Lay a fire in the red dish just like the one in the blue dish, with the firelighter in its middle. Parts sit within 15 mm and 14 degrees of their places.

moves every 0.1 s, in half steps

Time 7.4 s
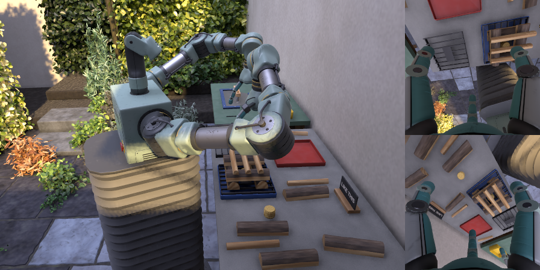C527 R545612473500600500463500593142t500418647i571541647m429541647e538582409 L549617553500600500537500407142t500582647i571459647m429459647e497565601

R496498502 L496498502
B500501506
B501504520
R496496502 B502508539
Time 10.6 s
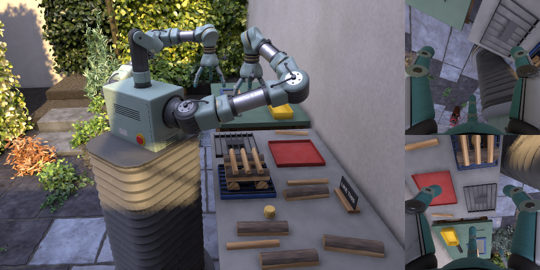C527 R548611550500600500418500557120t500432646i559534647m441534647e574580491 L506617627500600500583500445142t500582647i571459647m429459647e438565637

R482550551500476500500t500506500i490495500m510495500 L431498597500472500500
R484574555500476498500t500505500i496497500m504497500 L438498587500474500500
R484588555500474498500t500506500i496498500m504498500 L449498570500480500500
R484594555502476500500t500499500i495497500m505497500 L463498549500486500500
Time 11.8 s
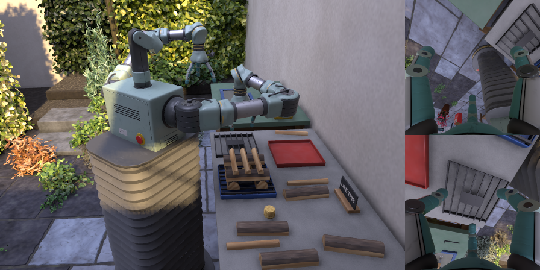C527 R540656578500600500402500517100t500442646i550529646m450529646e576605517 L495617644500600500591500459142t500582647i571459647m429459647e424566642

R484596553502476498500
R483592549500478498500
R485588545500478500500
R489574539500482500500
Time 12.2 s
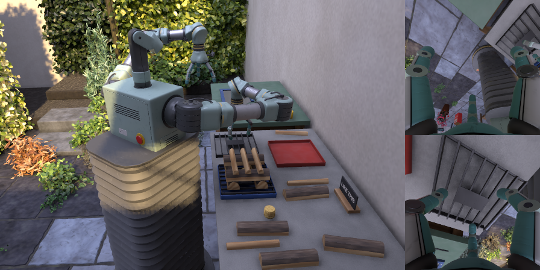C527 R538672587500600499400500504100t500442646i550529646m450529646e573614525 L495617644500600500591500459142t500582647i571459647m429459647e424566642

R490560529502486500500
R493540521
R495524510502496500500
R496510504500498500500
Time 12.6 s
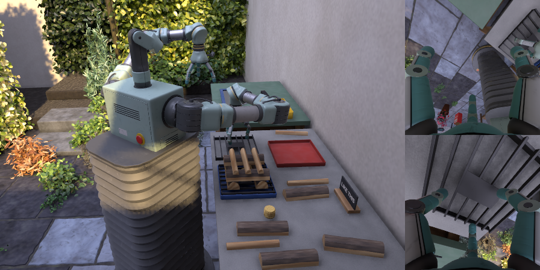C527 R537679590500600500400500500100t500442646i550529646m450529646e571619529 L495617644500600500591500459142t500582647i571459647m429459647e424566642

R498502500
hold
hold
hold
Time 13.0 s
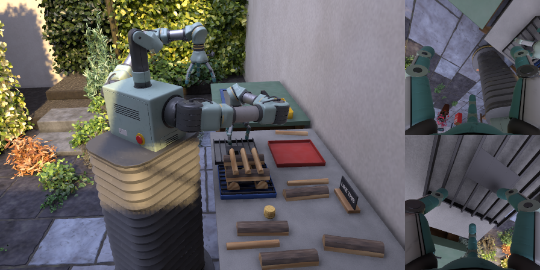C527 R537679591500600500400500499100t500442646i550529646m450529646e571619529 L495617644500600500591500459142t500582647i571459647m429459647e424566642

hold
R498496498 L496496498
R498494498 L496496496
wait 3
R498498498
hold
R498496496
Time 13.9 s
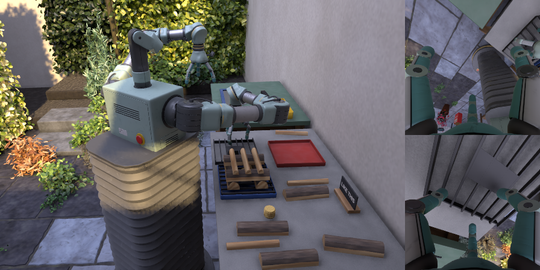C527 R537679590500600500400500499100t500442646i550529646m450529646e571619529 L494617644500600500591500459142t500582647i571459647m429459647e424566642

R497486488
R496474478
R495462462
R492460448
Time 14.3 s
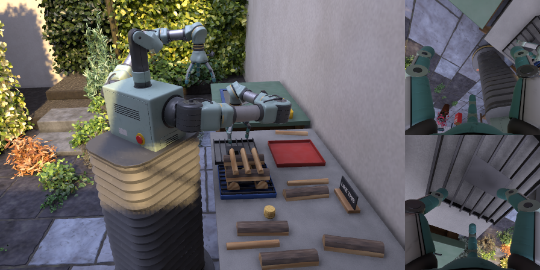C527 R537676588500600500400500499100t500442646i550529646m450529646e572617527 L494617644500600500591500459142t500582647i571459647m429459647e424566642

R492472440
R492492438
R494516444
R495530454500500500500
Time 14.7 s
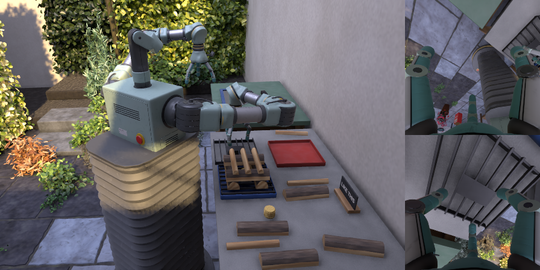C527 R536674578500600500400500499100t500442646i550529646m450529646e575616519 L494617644500600500591500459142t500582647i571459647m429459647e424566642

R496530468
R497522480
R497510490
hold
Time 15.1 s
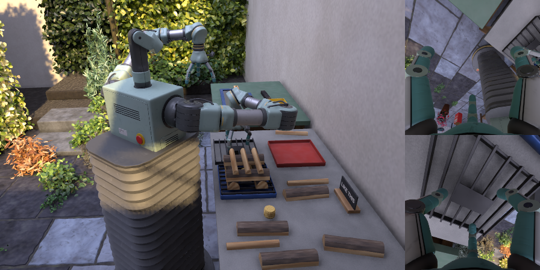C527 R536678574500600500400500499100t500442646i550529646m450529646e575619516 L494617644500600500591500459142t500582647i571459647m429459647e424566642

hold
hold
R498504498
R498510498
R498520498
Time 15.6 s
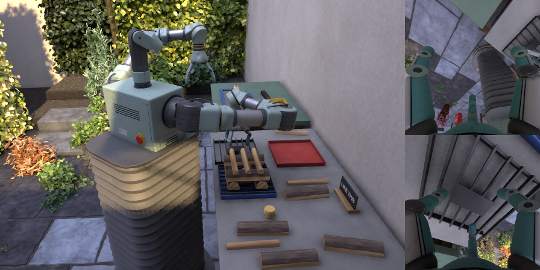C527 R535680574500600500400500499100t500442646i550529646m450529646e575620516 L494617644500600500591500459142t500582647i571459647m429459647e424566642

R498526498
R500528498
R500526498
R498518498
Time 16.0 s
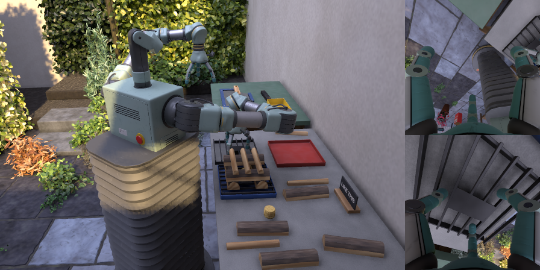C527 R535684574500600500400500499100t500442646i550529646m450529646e575623515 L494617644500600500591500459142t500582647i571459647m429459647e424566642

R498510498
hold
hold
hold
Rt500510500i492496500m508496500
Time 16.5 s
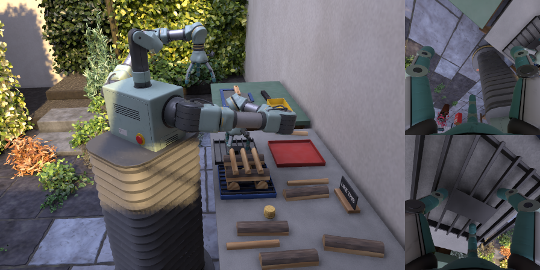C527 R535686574500600500400500499100t500442646i550529646m450529646e574624515 L494617644500600500591500459142t500582647i571459647m429459647e424566642

R498498498t500514500i489494500m511494500
Ri489494500m511494500
Rt500496500i490494500m510494500
Rt500495500i501500500m510493500
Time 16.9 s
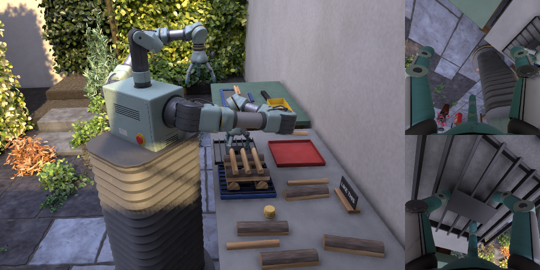C527 R535686574500600500400500499081t500447647i539524647m461524647e575624515 L494617644500600500591500459142t500582647i571459647m429459647e424566642

Rm510493500
Rm510493500
Rt500510500i488492498m508494498
Rt500520498i476486494m517488493
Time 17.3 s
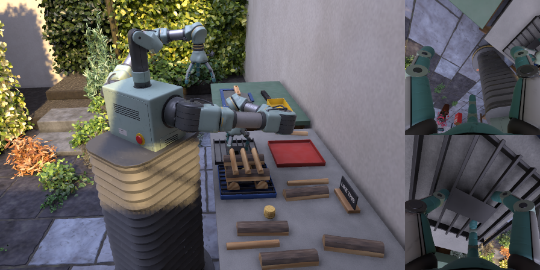C527 R535686574500600500400500499078t500445647i540523646m468521647e574624515 L494617644500600500591500459142t500582647i571459647m429459647e424566642

Rt500527496i469482490m524484489
R500494498i478485492m523483489
R498484498t500529495i482483493m525481489
R498472500
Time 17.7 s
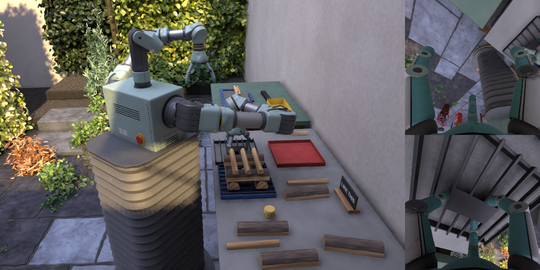C527 R535685573500600500400500499067t500447647i530520645m471521646e574624515 L494617644500600500591500459142t500582647i571459647m429459647e424566642

R498456500t500528495m524480489
R498450500i480483492m522479489
R496450498i479483491m520478489
R496462498
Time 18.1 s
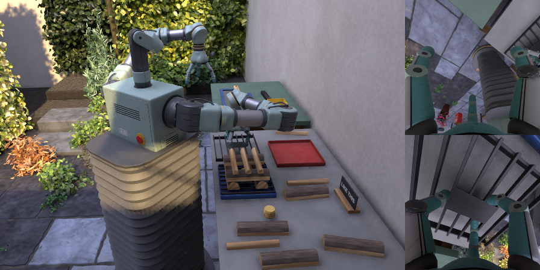C527 R536679574500600500400500499067t500447647i530520646m472521646e575620515 L495617644500600500591500459142t500582647i571459647m429459647e424566642

hold
hold
Ri481482491m519477489
hold
hold
